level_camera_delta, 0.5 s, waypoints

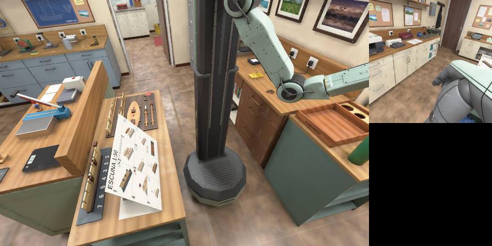R 597 408 281, 15 89 -44, -89 -7 -44, 80, tips 20 -13 147, 20 120 150, 8 53 90, -13 48 80. Base. Camera 796, -5 68 73, 100 7 0

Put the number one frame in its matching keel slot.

R499498503499500500500t500500500i500505498m500500500r500500500 B502500462
